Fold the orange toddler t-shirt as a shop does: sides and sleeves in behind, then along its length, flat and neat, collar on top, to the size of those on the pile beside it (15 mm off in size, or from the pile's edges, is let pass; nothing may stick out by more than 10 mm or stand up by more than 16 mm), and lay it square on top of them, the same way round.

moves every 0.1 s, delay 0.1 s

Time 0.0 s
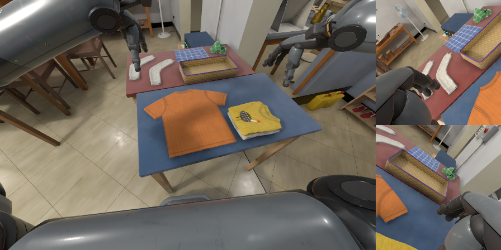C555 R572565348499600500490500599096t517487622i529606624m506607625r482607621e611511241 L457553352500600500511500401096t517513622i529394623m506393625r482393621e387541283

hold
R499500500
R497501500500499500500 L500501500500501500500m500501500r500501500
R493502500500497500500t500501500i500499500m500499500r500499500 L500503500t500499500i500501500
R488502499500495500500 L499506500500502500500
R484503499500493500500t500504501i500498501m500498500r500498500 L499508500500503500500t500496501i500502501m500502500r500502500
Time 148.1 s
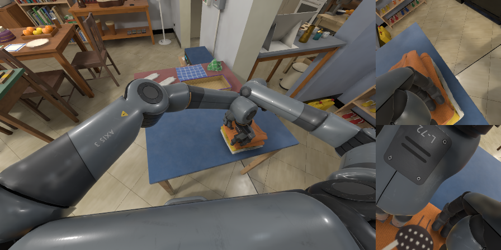C555 R561642347535594500409534477031t516523623i526570625m506570624r485571621e609576281 L557641321469594483409466476037t517480624i526427625m506427625r485427621e471556301

R500503499 L500503499
L500504499
R499502500 L500504500
R500503500 L499503500
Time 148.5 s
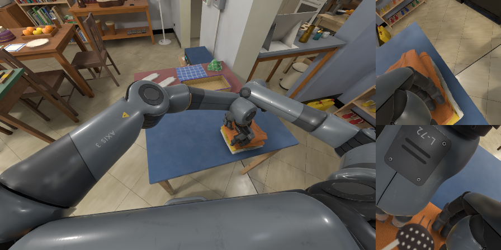C555 R561643347535594500409534477031t516523623i526570625m506570624r485571621e609576281 L557642321469594483409466476037t517480624i526427625m506427625r485427621e472557301

R500503500 L499503500
R500503500 L500504500
hold
R500502500 L500503500i500499500
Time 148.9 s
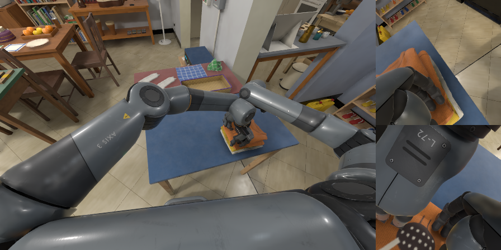C555 R561644347535594500409534477031t516523623i526570625m506570624r485571621e609576281 L557644321469594483409466476037t517480624i526427625m506427625r485427621e472558301

R499502500 L500503500m500499500
hold
R500501500
Lr500499500
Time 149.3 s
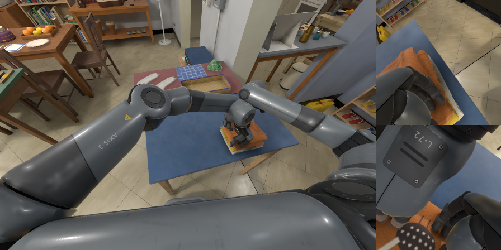C555 R561645347535594500409534477031t516523623i526570625m506570624r485571621e609577282 L557645321469594483409466476037t517480624i526426625m506426625r485427621e472559301

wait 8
Li500501501
hold
Li500501500
hold
hold
R499500499 L499500500
Li500499500
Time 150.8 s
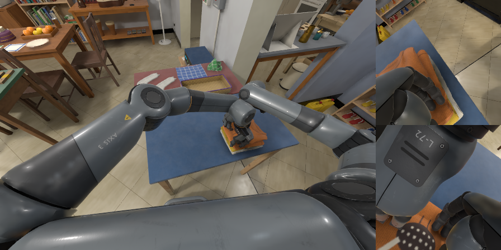C555 R561645347535594500409534477031t516523623i526570625m506570624r485571621e609577282 L557645321469594483409466476037t517480624i526427625m506426625r485426621e472559301

R498500500 L498500499
R497500500 L497500499
R497500499 L497500500
R497500499 L497501499
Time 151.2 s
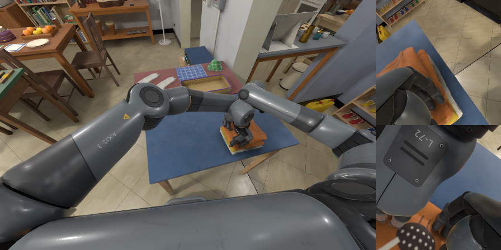C555 R560645347535594500409534477031t516523623i526570625m506570624r485571621e608577282 L556645321469594483409466476037t517480624i526426625m506426625r485426621e471558301

R497500499 L497500499
R497500499 L496500499
R497499499
R497500499 L497500499e496504502
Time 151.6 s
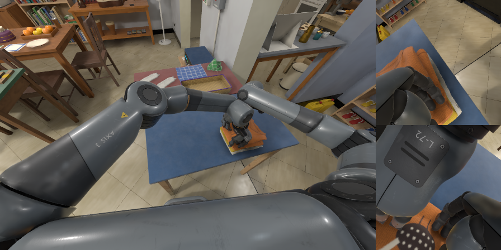C555 R559645347535594500409534477031t516523623i526570625m506570624r485571621e608577282 L555645321469594483409466476037t517480624i526426625m506426625r485426621e470557302

R498500500 Le497506502
L499500500
hold
hold
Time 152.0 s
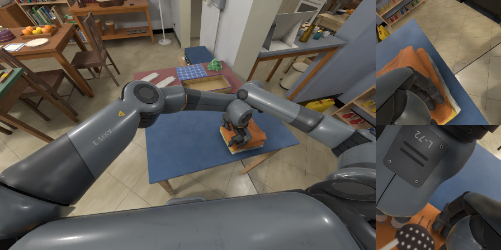C555 R558644346535594500409534477031t516523623i526570625m506570624r485571621e608577282 L554644321469594483409466476037t517480624i526426625m506426625r485426621e469558302

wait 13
L499500500
R499500500
R498500499 L498500499
R498500499 L497500499
R498500499 L496500499
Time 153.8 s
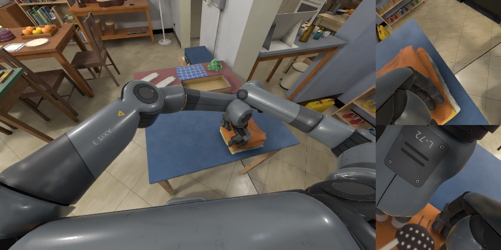C555 R558644346535594500409534477031t516523623i526570625m506570624r485571621e608577282 L554644321469594483409466476037t517480624i526426625m506426625r485426621e468558303

R497500499 L496500499
R497500499 L497500499
R497500500 L497500499
R497500500 L496500499
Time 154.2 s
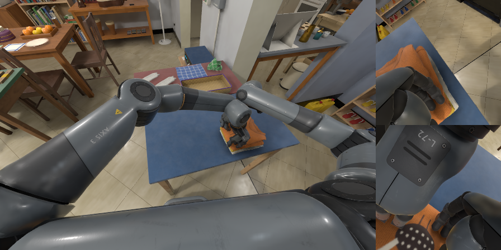C555 R557644346535594500409534477031t516523623i526570625m506570624r485571621e608577282 L552644320469594483409466476037t517480624i526426625m506426625r485426621e466557303

R497500499 L496500499
R497500499 L496500499e494502501
R497500499 L496500499e494504501
R497500499 L497501499e496506501
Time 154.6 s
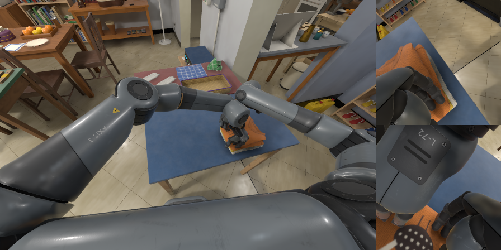C555 R555644346535594500409534477031t516523623i526570625m506570624r485571621e608578282 L551644320469594483409466476037t517480624i526426625m506426625r485426621e465557304

L497501499e496505501
R499500500
R499500500 L499499500
hold
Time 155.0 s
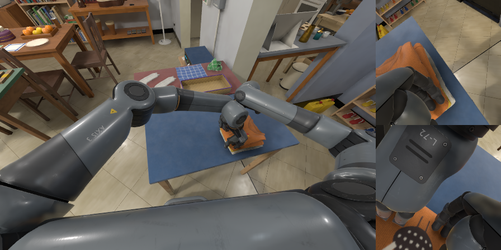C555 R555644346535594500409534477031t516523623i526570625m506570624r485571621e607578282 L549644319469594483409466476037t517480624i526426625m506426625r485426621e463559304

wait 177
R500499500 L500499500
R500497500 L500496500
R500495500 L500493500
R500493500 L499490500
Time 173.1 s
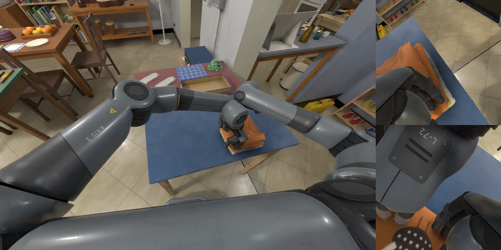C555 R555644346535594500409534477031t516523623i526570625m506570624r485571621e608578282 L549644319469594483409466476037t517480624i526426625m506426625r485426621e463558304

R500491500 L499487500e499488502
R500488500 L500484500t500502500i500499500m500499500r500499500e501484502
R500486499 L499483500e499480501
R500484499t500497500i500503500m500503500r500503500 L497483500t500502500i500498500m500498500r500498500e499480502
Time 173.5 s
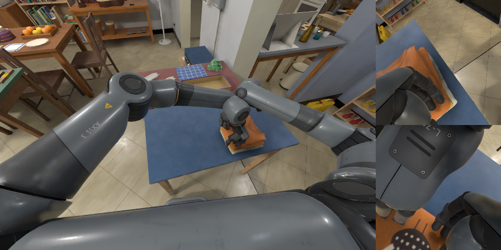C555 R555640346535594500409534477031t516523623i526570625m506570624r485571621e608576283 L549638319469594483409466476038t517480624i526426625m506426625r485426621e462553305

R500483500t500496500i500504500m500504500r500504500e501496501 L492483498t500504500i500496500m500496500r500496500e496474501
R501483500i500503500m500503500r500503500e503493500 L486484496t500502500i500498500m500498500r500498500e492471501
R504481500t500494500i501506500m500506500r499506500 L482483495t500506500i501494500m500494500r499494500e488469501
R506481500t500497500i500502500m500502500r500502500 L478484494t500502500i500498500m500498500r500498500e485470500
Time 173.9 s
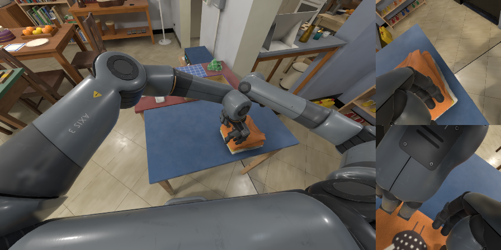C555 R555633345535594500409534477038t516520623i526574625m506574624r485574621e609574283 L546631319469594484409466476045t517484624i526423625m506422625r485422621e460542306

R508482499t500493500i501507500m500507500r499507500 L474486493t500507500i501494500m500494500r499494500e482471499
R510483499t500498500i500502500m500502500r500502500 L473487493t500502500i500499500m500499500r500499500e480474498
R510483500t500493500i501507500m500507500r499507500 L473488493t500507500i501494500m500494500r499494500e479478498
R510484500t500498500i500502500m500502500r500501500 L474489494t500502500i500498500m500498500r500498500e480481497
